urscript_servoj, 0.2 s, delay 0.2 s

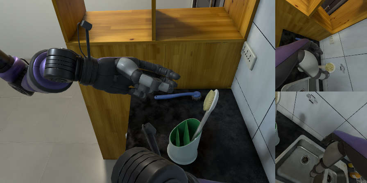R joints 56 16 -57 82 24 -80 51, 910 -95 1039, 0 0 -100, 100 0 0, 168, tips 26 -18 216, 37 182 218, 7 183 219, -22 184 213, -49 181 180. L joints 14 15 -27 123 -24 -80 151, 818 270 1186, 93 -34 -16, -22 -84 50, 108, tips 26 -15 217, 41 -149 220, 11 -149 219, -17 -70 115, -37 -68 105. Torso joints 671. Camera 767 -250 1637, -7 73 -68, 100 5 -5
servoj([0.9850, 0.2711, -0.9923, 1.4306, 0.4225, -1.4038, 0.8831]) # right
rq_move(0) # right
set_thumb([0.026, -0.018, 0.216]) # right
set_index([0.037, 0.182, 0.218]) # right
set_middle([0.007, 0.183, 0.219]) # right
set_ring([-0.022, 0.184, 0.213]) # right
set_little([-0.049, 0.181, 0.180]) # right
servoj([0.2507, 0.2569, -0.4677, 2.1482, -0.4208, -1.3976, 2.6320]) # left
rq_move(91) # left
set_thumb([0.026, -0.015, 0.217]) # left
set_index([0.041, -0.149, 0.220]) # left
set_middle([0.011, -0.149, 0.219]) # left
set_ring([-0.017, -0.070, 0.115]) # left
set_little([-0.037, -0.068, 0.105]) # left
set_torso([0.671])

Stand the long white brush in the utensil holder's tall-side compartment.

halt
